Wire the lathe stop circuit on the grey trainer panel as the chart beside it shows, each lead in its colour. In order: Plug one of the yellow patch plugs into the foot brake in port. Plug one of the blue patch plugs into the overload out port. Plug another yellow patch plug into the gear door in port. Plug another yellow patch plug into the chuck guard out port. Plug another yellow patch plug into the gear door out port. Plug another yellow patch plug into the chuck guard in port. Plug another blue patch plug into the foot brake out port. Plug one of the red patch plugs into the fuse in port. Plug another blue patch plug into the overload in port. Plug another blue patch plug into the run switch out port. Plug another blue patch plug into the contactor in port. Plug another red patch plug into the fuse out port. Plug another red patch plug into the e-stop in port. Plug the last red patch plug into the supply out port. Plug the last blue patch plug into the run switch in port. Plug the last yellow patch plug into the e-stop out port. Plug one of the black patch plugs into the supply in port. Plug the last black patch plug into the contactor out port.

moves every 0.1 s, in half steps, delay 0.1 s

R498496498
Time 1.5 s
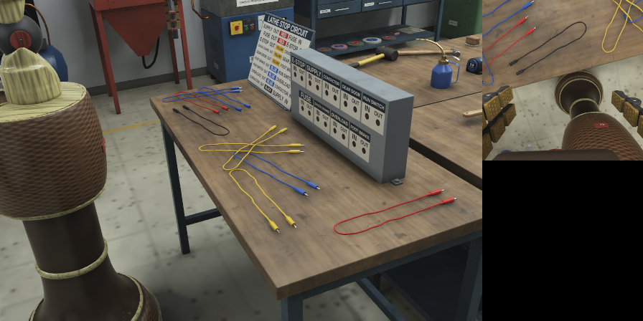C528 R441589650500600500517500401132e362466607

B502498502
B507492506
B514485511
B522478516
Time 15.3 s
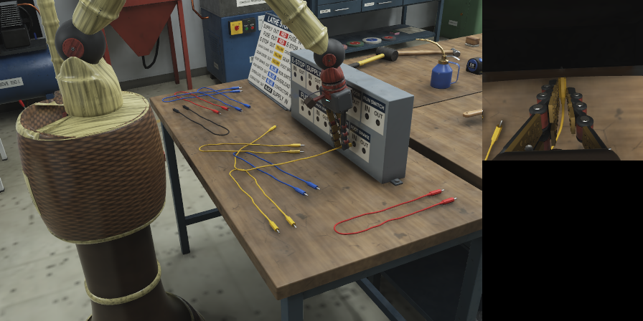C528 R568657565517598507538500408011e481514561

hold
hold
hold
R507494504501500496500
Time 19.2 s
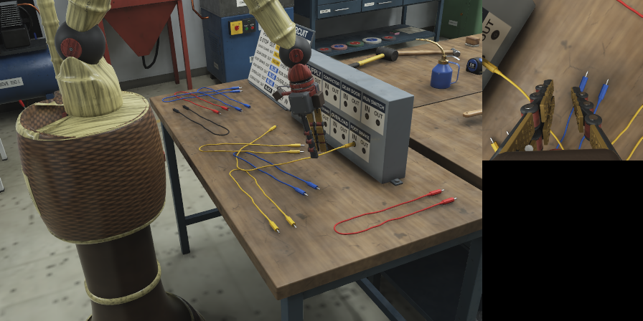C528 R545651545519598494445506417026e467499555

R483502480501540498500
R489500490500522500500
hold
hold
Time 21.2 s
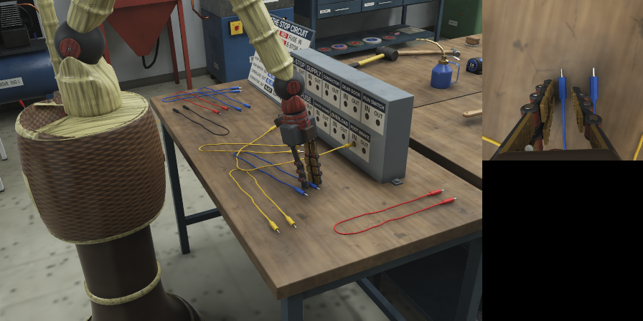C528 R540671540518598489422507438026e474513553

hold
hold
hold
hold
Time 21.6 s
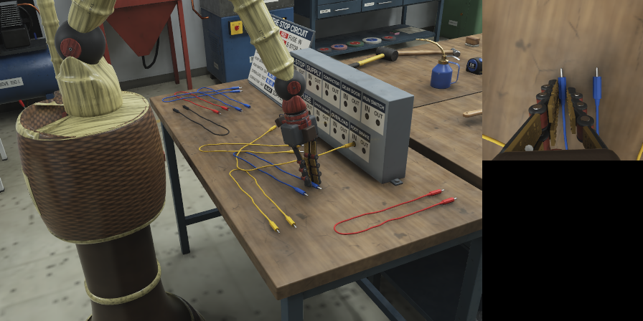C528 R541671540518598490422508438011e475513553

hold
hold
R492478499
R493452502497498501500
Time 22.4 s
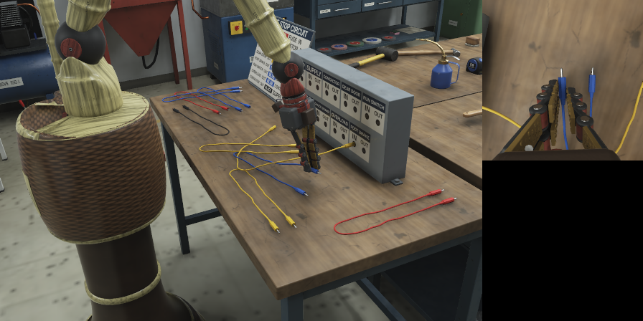C528 R540657541519598490427507432011e468502555

R509490564497430503500
R511492564497428501500
R507494563497428501500
R505492563497428501500
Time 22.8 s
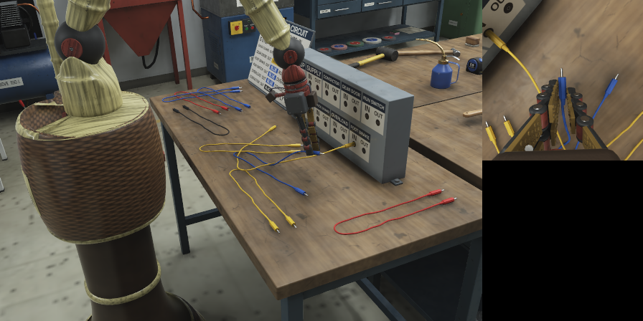C528 R542653554520598497469503405011e467499559

R505492563497428501500
R511494563498430499500
R537506562498444499500
R561518558498462499500
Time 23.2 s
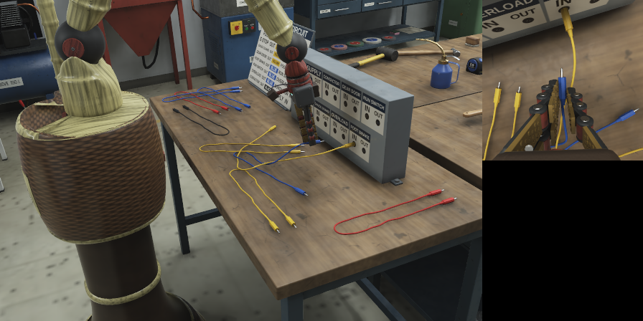C528 R545652568518598504522500402011e468500564

R564520544501482498500
R550514527
R523504512501500498500
hold
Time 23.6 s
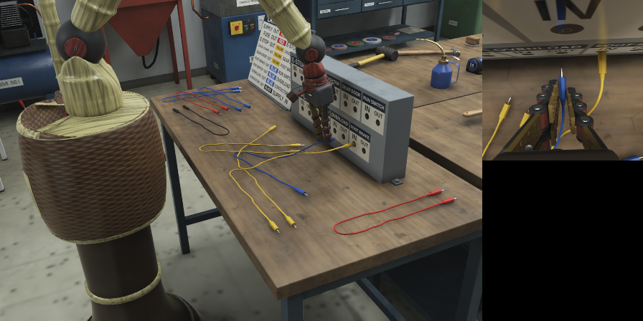C528 R558657577517598507539500408011e476509568

hold
hold
R500498500
hold
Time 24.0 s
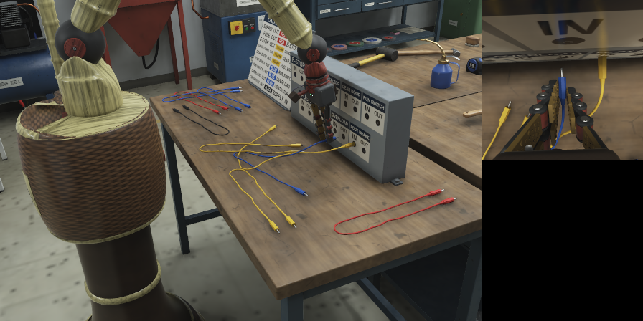C528 R558656578518598507539500408011e477509568

hold
hold
R504492501
R510492503
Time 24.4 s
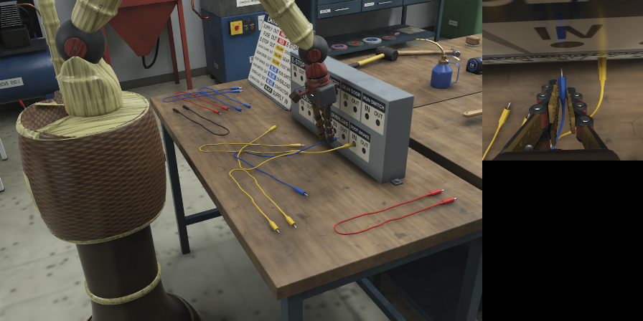C528 R559657578518598507539500408011e477509568

R511494506
R509498505
R509498505501500498500
R507496504
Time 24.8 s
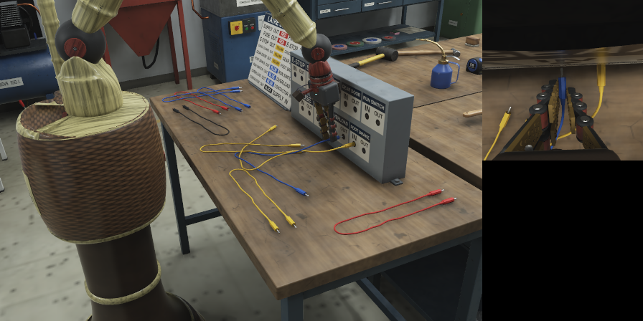C528 R561656578517598507538500408011e478510569

R507496504
R509494505
R507494504
hold
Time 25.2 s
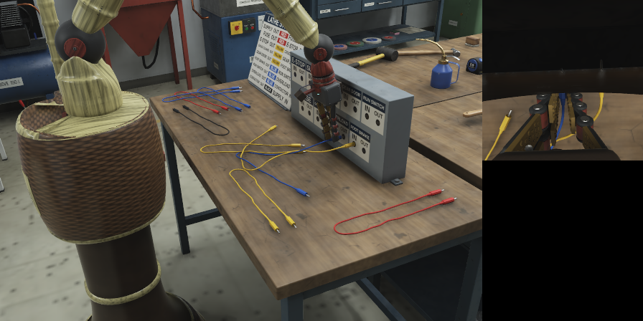C528 R563657579517598507538500408011e479511569

hold
hold
R507492504501500496500
R514492509
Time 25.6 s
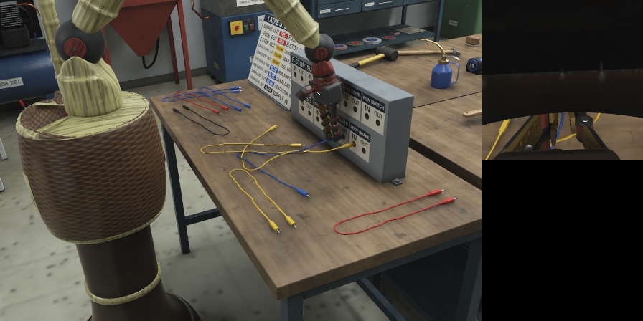C528 R563657579518598507538500408011e479511569

R520492511
R523492512502498494500
R522492511
R514492509502500494500
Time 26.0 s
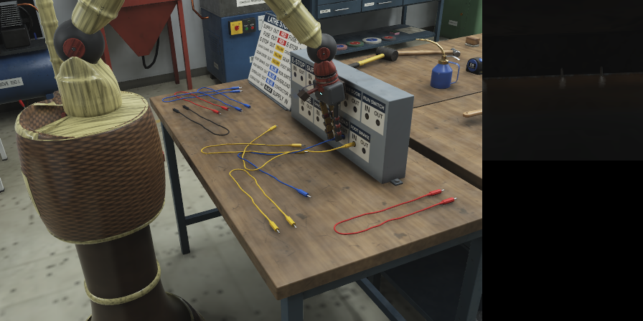C528 R565657580518598507539500408011e480513570

R509492505501500496500
R503494503
R499494502501500498500
R497494501
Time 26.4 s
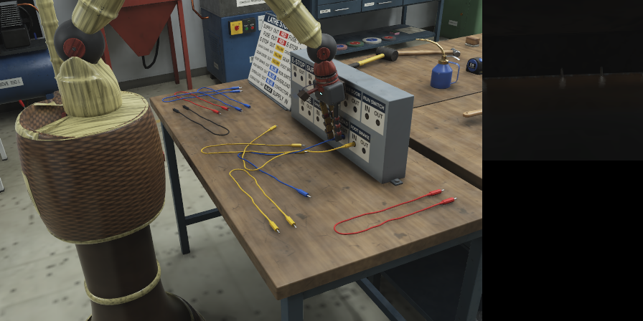C528 R565657580518598507539500408011e480513570

R496494501
hold
hold
R497494501500500500515
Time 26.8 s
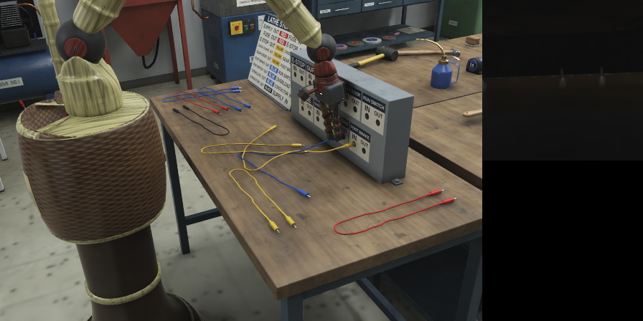C528 R565657580518598507539500408011e479512569

hold
hold
R497494501501500498500
hold
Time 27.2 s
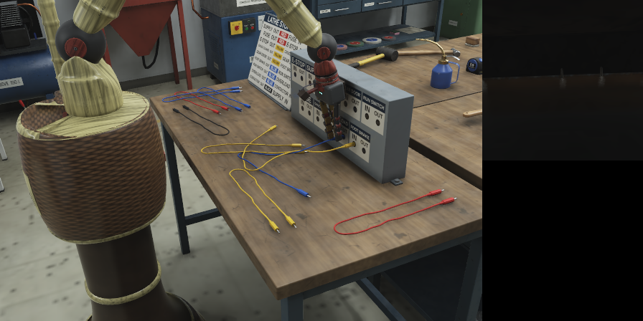C528 R565656580518598507539500408015e480512569

hold
R498498499
hold
hold
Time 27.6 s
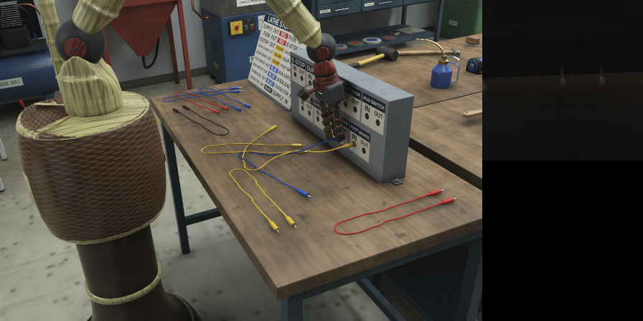C528 R565656580518598507539500408026e479512569

hold
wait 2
R490478499
R479462493
R455454483
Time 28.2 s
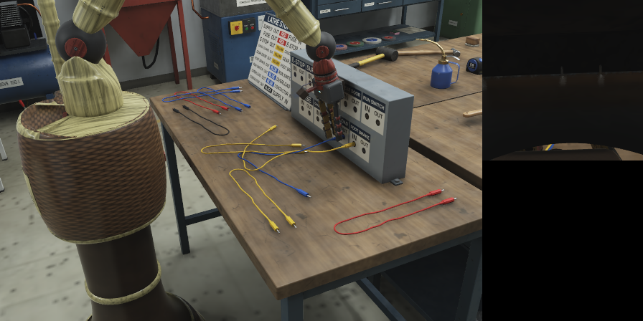C528 R564654579518598507539500408026e479511569

R429462479499504502500
R418480499497522510500
R422500527494540517500
R433516550495550522500
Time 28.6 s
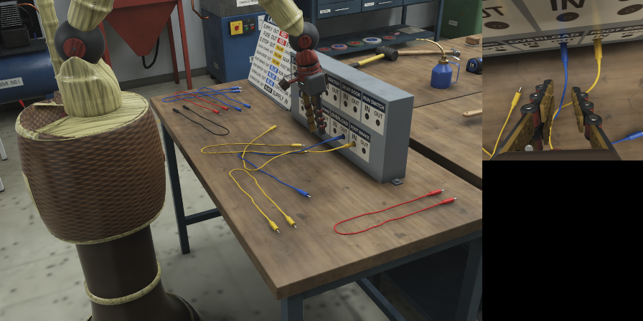C528 R549648578515599505528500404026e470501568

R448522557497552522500
R460518546498542518500
R469510532500530513500
R481502515502516507500
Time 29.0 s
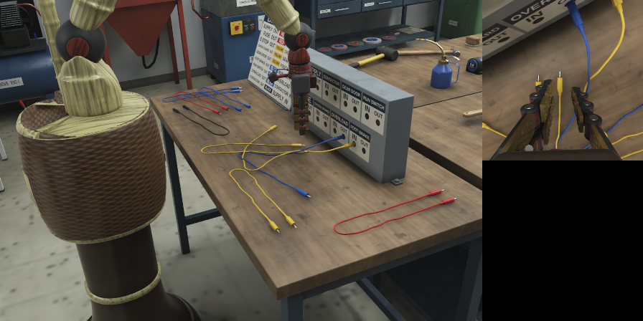C528 R539652588502600499495499400026e471502576

hold
hold
R500498500500500500500
hold
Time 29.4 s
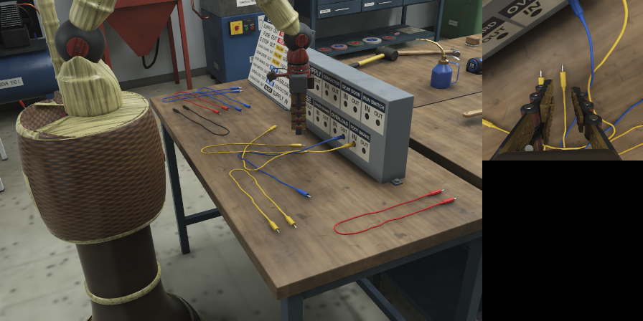C528 R538653589500600500490500400026e471503577

hold
hold
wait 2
R499498497
hold
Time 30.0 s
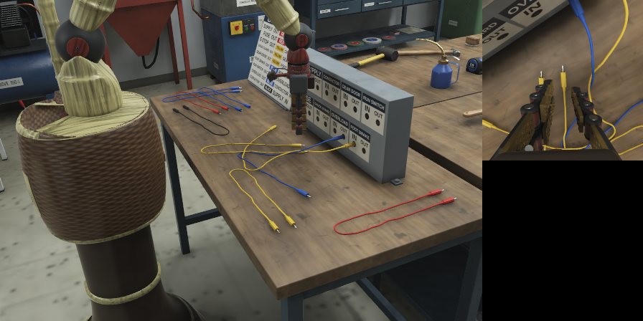C528 R538653589500600500490500400026e471503577

hold
hold
R489512501
R481532500500498500500
R477552499500496500500
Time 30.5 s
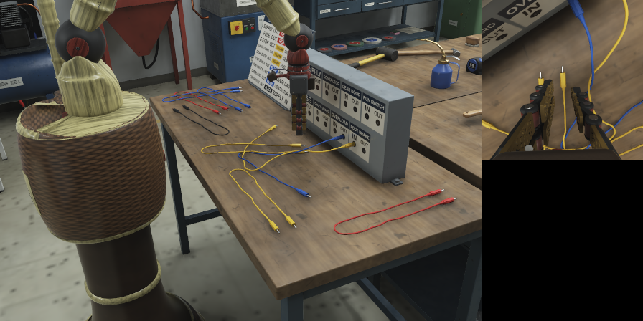C528 R538654589500600500490500400026e471503577

R483562501501496498500
R492560499
R503546497
R505530497
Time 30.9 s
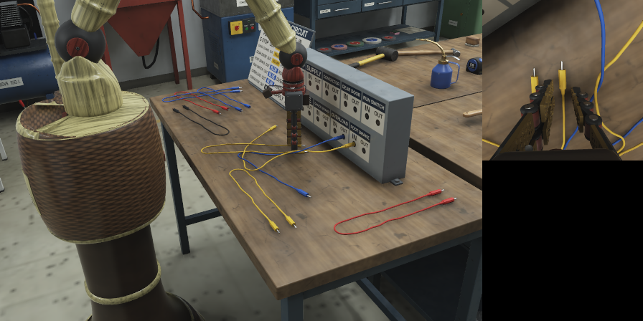C528 R534667590500600500492500400026e476511579

R501518498
R500506500
hold
hold
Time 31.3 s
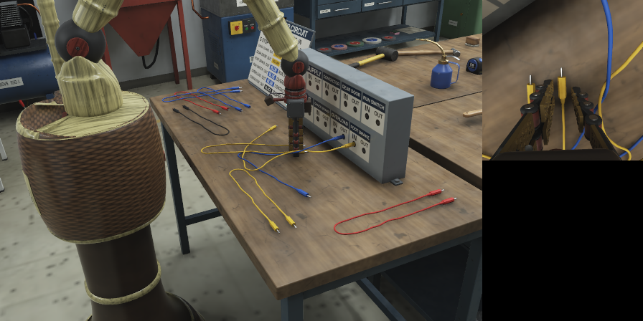C528 R535672589500600500492500400026e478515579

R498502499500500500490
R498500499500500500490
R498500499500500500490
hold
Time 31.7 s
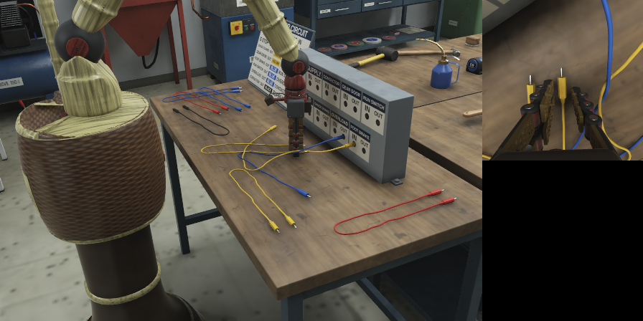C528 R535672589500600500492500400026e478515579

hold
R498500499501500498480
hold
R496498499500500500500
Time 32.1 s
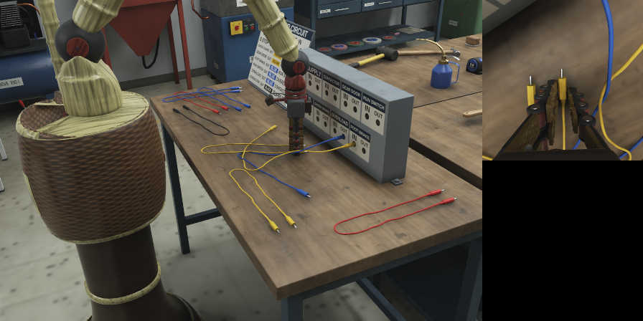C528 R536672589500600500492500400013e478515579

hold
hold
R496472499
R496442499
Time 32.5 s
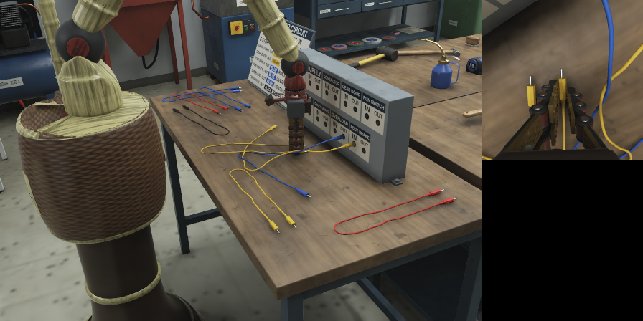C528 R536672589500600500492500400011e478515579

R501408496500496500500
R504392487500490500500
R516384470500478500500
R526390452499466502500
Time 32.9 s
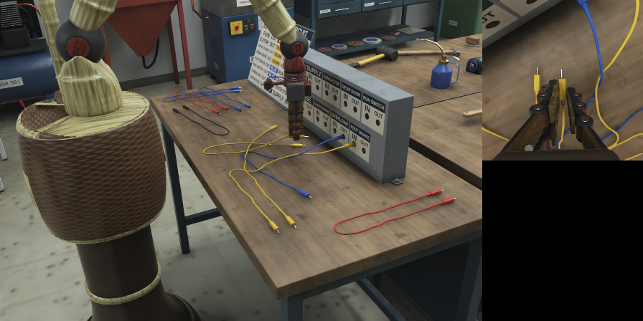C528 R536655588501600500496500400010e471503577

R534394440499458502500
R543402438499454502500
R562428457497460501500
R579460484498470499500
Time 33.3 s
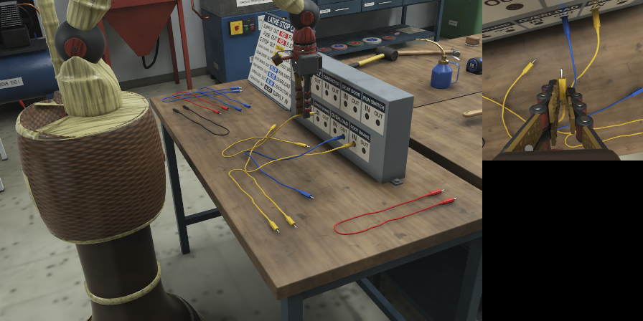C528 R543633577500600501525501403010e464493569

R575492508498484499500
R558508517
R527506513
R504496506
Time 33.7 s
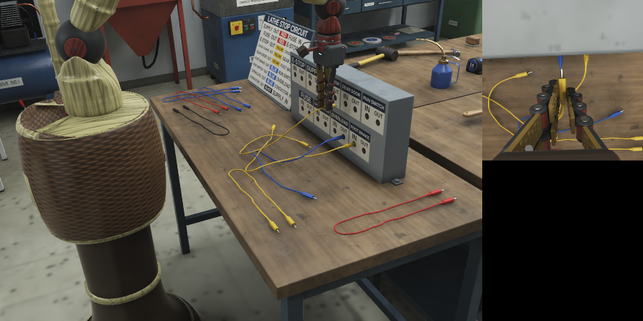C528 R559630576499600500538500408010e472500569

hold
hold
hold
hold
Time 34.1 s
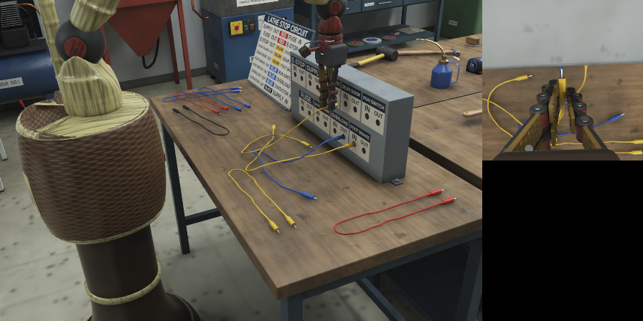C528 R559629576501600500538500408010e472500569

hold
hold
R503496503
R509496505
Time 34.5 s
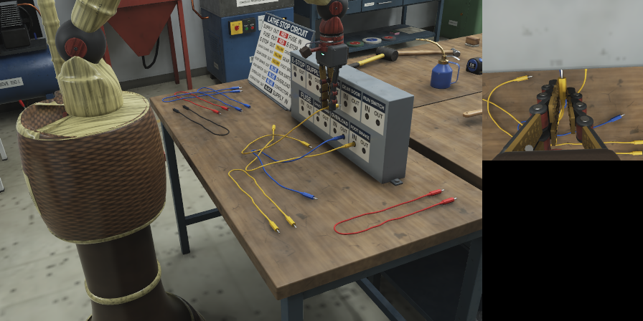C528 R560630577500600500538500408010e473500570

R513496506
R511496506
R506496506
R506496506
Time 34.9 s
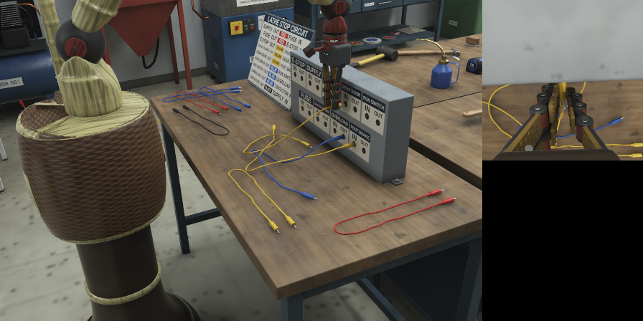C528 R563630578500600500538500408010e474502570

R507496504
R509496505
hold
hold
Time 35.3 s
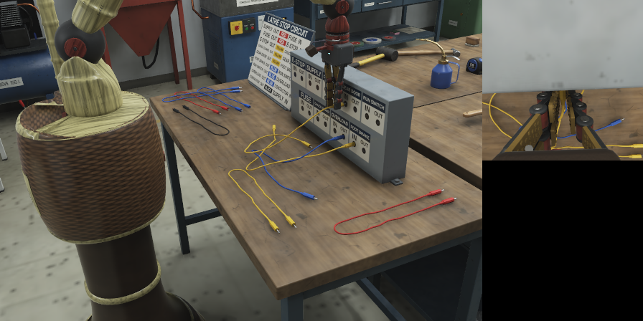C528 R564630578500600500538500408010e476503571

hold
hold
R507496504501498498500
R512494508501498496500
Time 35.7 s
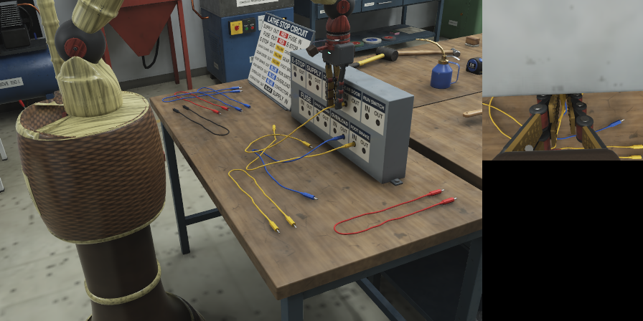C528 R564630578500600500538500408010e476503571

R518494510501500496500
R522494511
R520494511
R514494509502500494500
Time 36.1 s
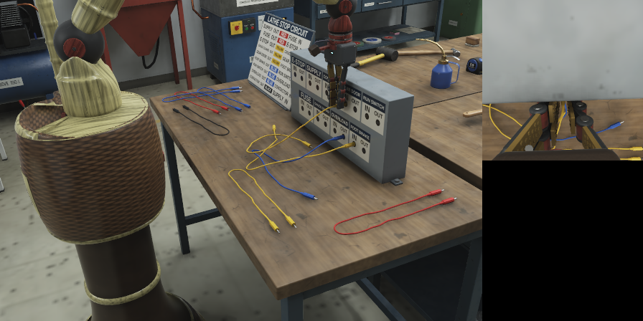C528 R566630579499600500539500408010e477505571

R509496505502500494500
R503496503501500496500
R499496502501500498500
R496496501
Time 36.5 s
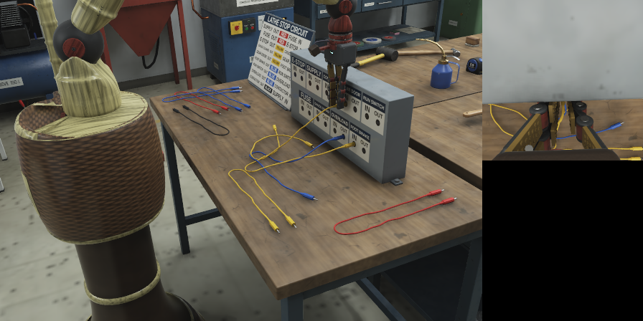C528 R566630579500600500539500408010e477505571

hold
hold
R496496501500500500500
hold
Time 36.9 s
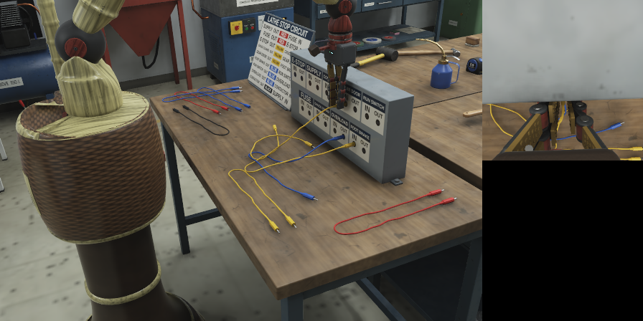C528 R566630579500600500539500408010e477504571

hold
R497496501500500500515
hold
hold
hold
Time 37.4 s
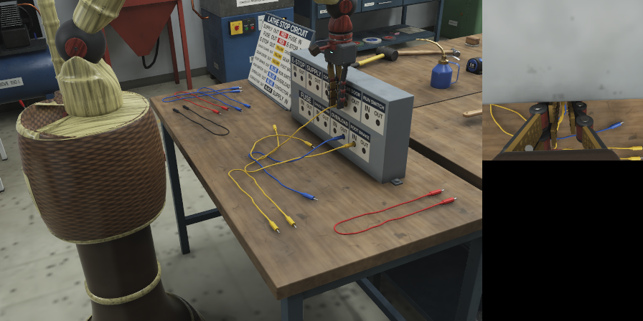C528 R566630579500600500539500408010e477504571

hold
hold
hold
hold
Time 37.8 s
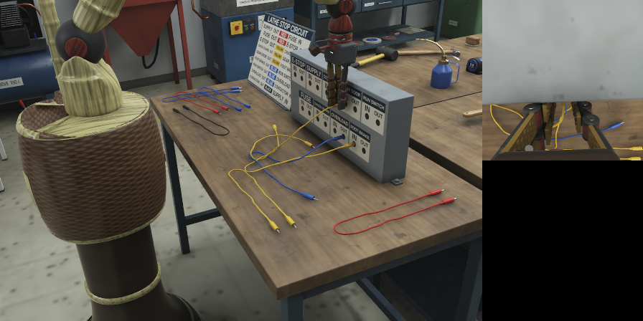C528 R566630579500600500539500408025e477504571

hold
hold
R489476496
R473458491
R445450482501504498500
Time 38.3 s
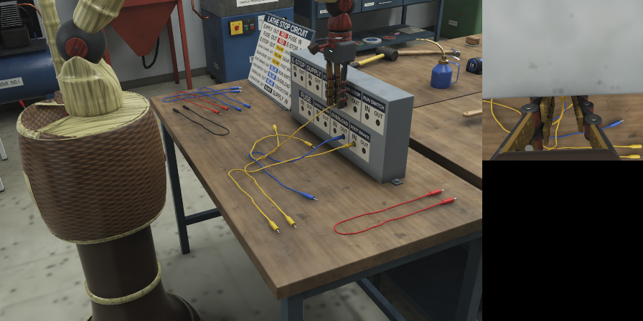C528 R565627579500600500539500408025e476503571

R421458478501512498500
R434472502503534497500
R460490533506556496500
R481504553504568493500
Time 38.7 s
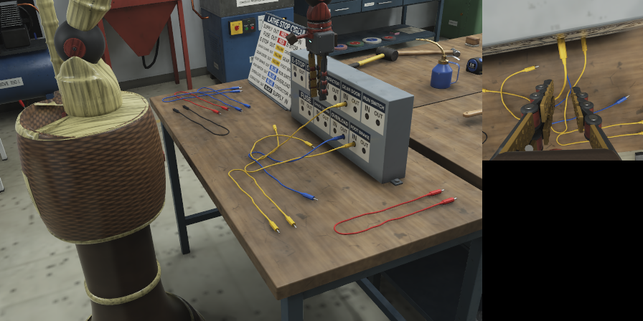C528 R551620577503600502521501402025e464491569

R488506557502570492500
R486504554502568492500
R485500552503570490500
R483500551501570490500
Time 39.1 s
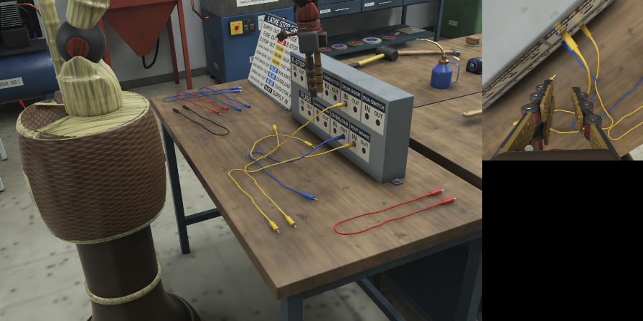C528 R549622589510600500469503405025e460489574

R485502552499570489500
R488502551497568491500
R489502547496564492500
R490502537498552493500
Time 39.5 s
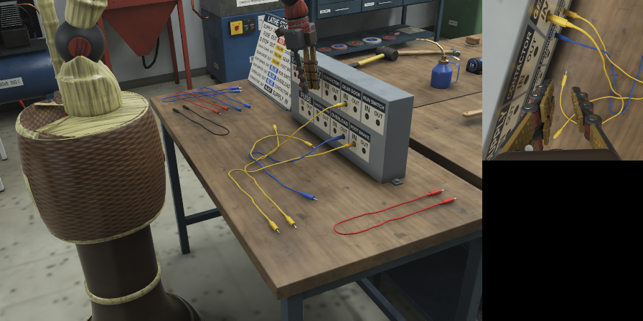C528 R546623601515598491426505433025e457489582

R492500525499536496500
R494498511501520498500
R497496501501506498500
hold
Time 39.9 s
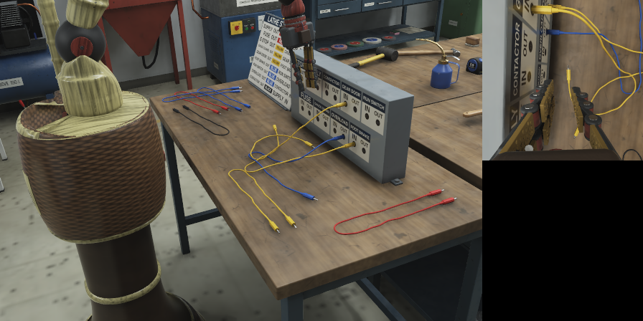C528 R545624606515598487413507452026e457490587

hold
hold
hold
R499498497
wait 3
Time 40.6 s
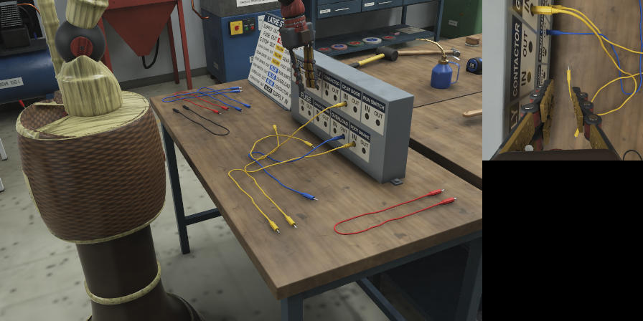C528 R546624606516598487413507451026e457490587

R499518497
R496542499
R496570499
R496586501
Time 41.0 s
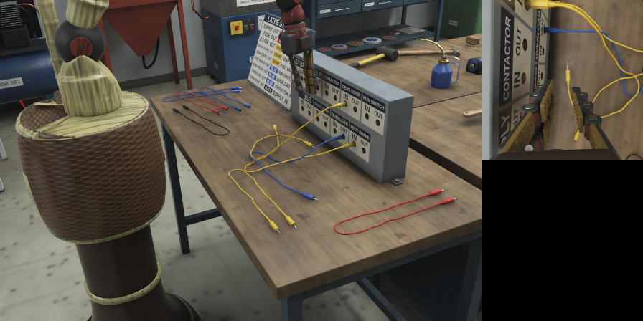C528 R545630606516598487413507451025e459492587

R494598500
R494602498500498500500
R493602496
R496596494
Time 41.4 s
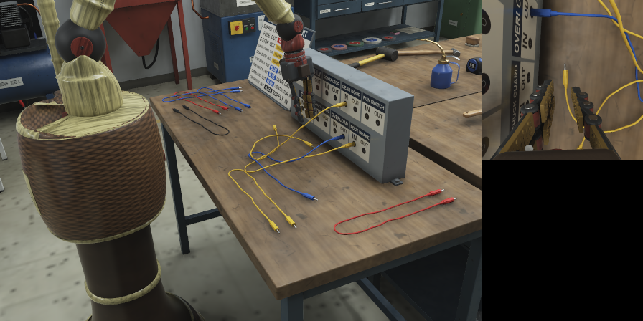C528 R545653606515598486413506451025e467504591

R499580489
R505560485
R504538489
R502524494
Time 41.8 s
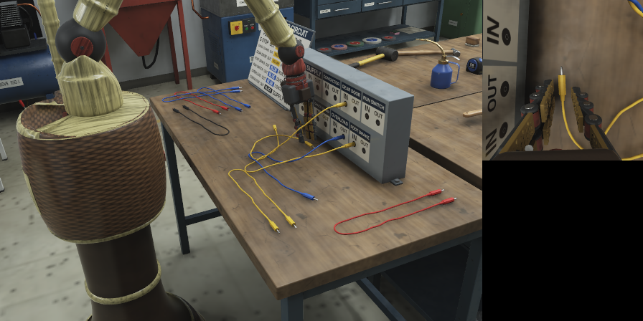C528 R545669604515598487413506451026e474516592

hold
hold
R499502497
hold
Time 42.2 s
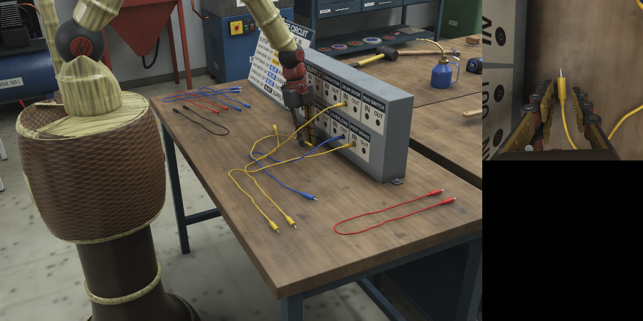C528 R545671604515598487413507451025e476518592

hold
R499500497500500500490
R499500497500500500490
R499500497500500500490
hold
R499500497500500500479
